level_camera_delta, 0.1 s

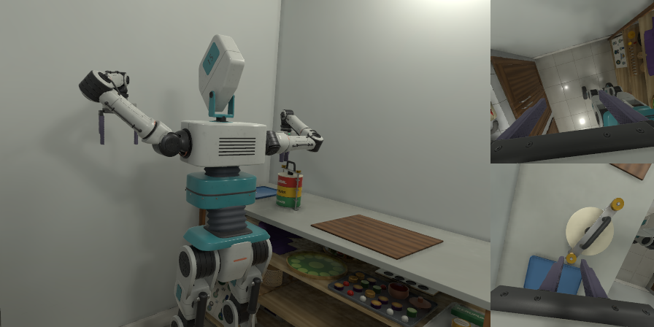R 241 273 2042, 0 100 0, -62 0 -79, 40. L -526 164 1502, 0 100 0, 83 0 56, 128. Base. Camera 527, 1 15 99, 100 -6 0

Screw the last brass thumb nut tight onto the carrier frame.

R495497496500497500512 L500501500 B500500500
